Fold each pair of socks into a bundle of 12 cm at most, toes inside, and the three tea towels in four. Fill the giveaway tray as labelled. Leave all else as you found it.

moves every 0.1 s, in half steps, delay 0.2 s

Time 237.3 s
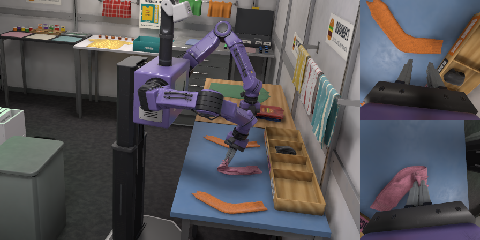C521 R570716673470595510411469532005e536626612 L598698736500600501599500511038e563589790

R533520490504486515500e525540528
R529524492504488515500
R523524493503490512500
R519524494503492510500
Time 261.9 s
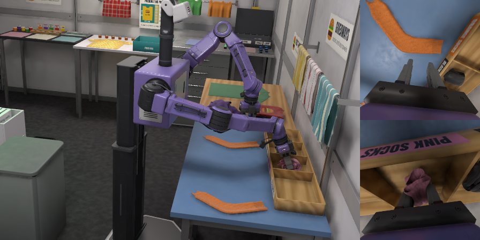C521 R643724680543590496510500600032e549653642 L599698736500600501599500511038e563589790

hold
hold
R499504498500502500504
R499506498500502500518
hold
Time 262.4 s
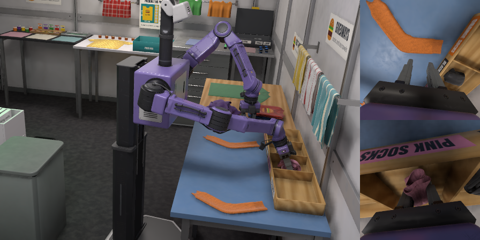C521 R643725680544590495510500600032e549653642 L598698736500600500599500511038e563589790

R499506498502500501515
hold
R499506498501500502515
hold
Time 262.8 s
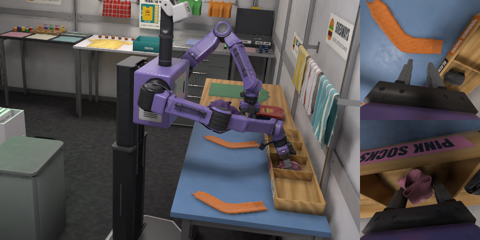C521 R643725680544590495510500599065e549653642 L598698737500600500599500511038e563589790

R499506498500500500510
R499502498
R499498498
R499492498
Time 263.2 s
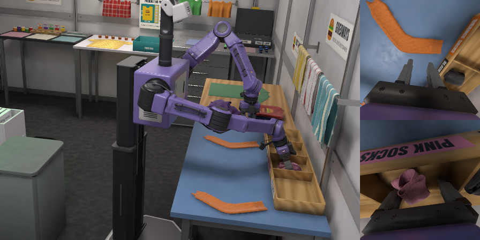C521 R643725680544590495510501599090e549653642 L598698737500600500599500511038e563589790

R499484498
R498476501e502494491
R496470501501500502500e499492490
R494462502501500504500e499486488
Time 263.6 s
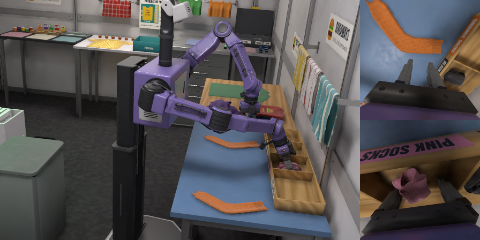C521 R643724679544590495510500599090e549652641 L599698736500600501599500511038e563589790

R490454503502500506500e500478487
R488450501500498508500e498476486
R484452503501494510500
R482456503500488515500
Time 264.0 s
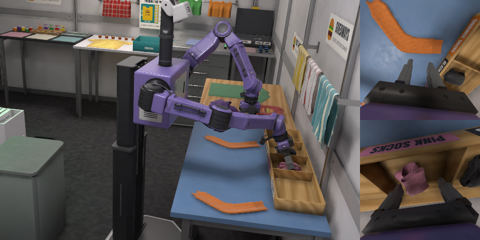C521 R642717680542591496510500599090e549650639 L599698736500600500599500511038e563589790

R482464503501484518500
R482466501499482519500
R481470499499482519500
R481474499501482516500
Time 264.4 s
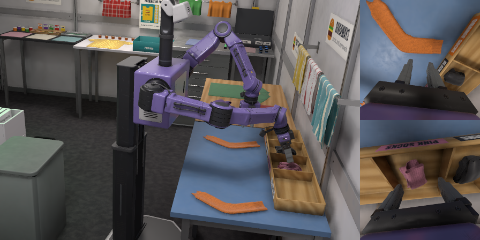C521 R639709680533594499503500600090e549645638 L598698736500600500599500511038e563589790

R483480499500484515500
R485488500501488512500
R489492499501492510500
hold
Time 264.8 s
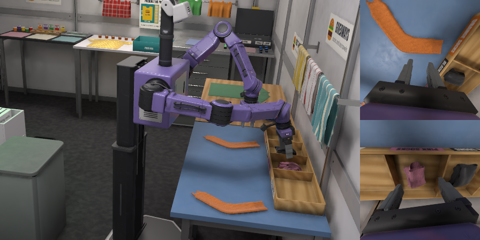C521 R636705680525597502493500600090e549644638 L598698736500600500599500511038e563589790

hold
hold
R498500499498494501460 L496500493500502500504
R497500497497488503500 L493502483
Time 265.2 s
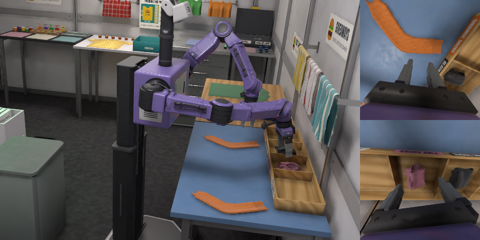C521 R635704680521598503489499599090e550643639 L599698736500600500599500511038e563589790

R494498493497480505500 L489502470500504500500
R493498492497474505500 L486502460500504500500
R492498488495470506500e499508498 L485504454500506500500
R492498488496468507500 L484504453500506500500
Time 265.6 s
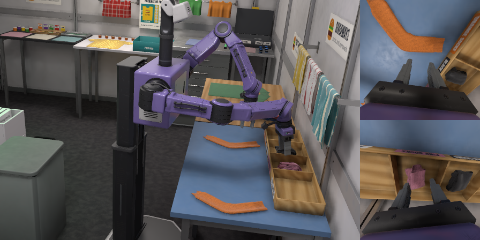C521 R634703679518598503481501598050e550643639 L597698733500600501600500509042e564589787

R492498488496468507500 L484504453500506500500
R493498490496468507500 L484502453498506501500
R493498490496468507500 L485502454498506499500
R493498490496468507500 L485502454498506499500
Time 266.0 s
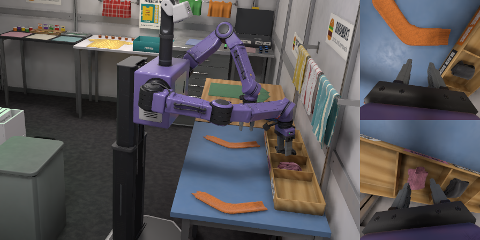C521 R633703677514599504464502593050e549644639 L595699726500600501600500506042e565589781

R491498490495468506500 L483504455500506500500
R492498488495468506500 L482504453500506500500e508510469
R492498488495468506500 L484504453500506500500e506510469
R494500487496468507500 L484502453500506500500
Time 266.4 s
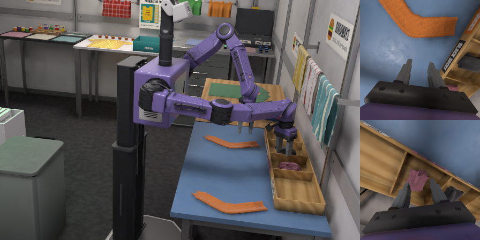C521 R631703675509600503444502583050e550644639 L592700716500600500600500502042e566590773

R493500490496468507500 L485502454500506500500
R493500490496470507500 L485502454500506500500
R493498490496470507500 L485504454498506501500
R495498489495468506488 L482504453498506501500
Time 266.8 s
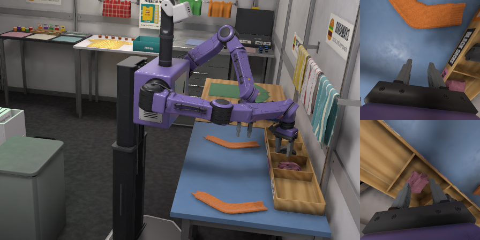C521 R630703673504600502429502570050e550644641 L589700708500600501600500498042e567591767

R495498489495468506500 L484504453500506500500
R495500489497468503500e500508500 L484502453499506498500
R494500487499468502500 L485502454500506500500
R494500487500468500500 L483504455498506501500
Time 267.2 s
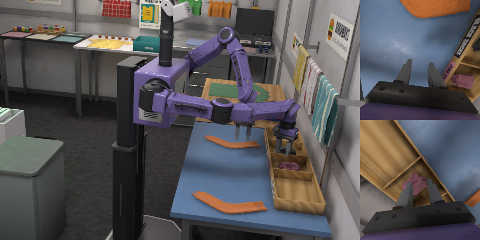C521 R629703671501600500418500557038e550644642 L587701701500600500600500495042e567592762

R495500489500466500500 L485504454500506500500
R495500491500466500500 L485504454500506500500
R495500491500468500500 L484502453500506500500
R497500488500468500500 L484502453498506501500e500516471
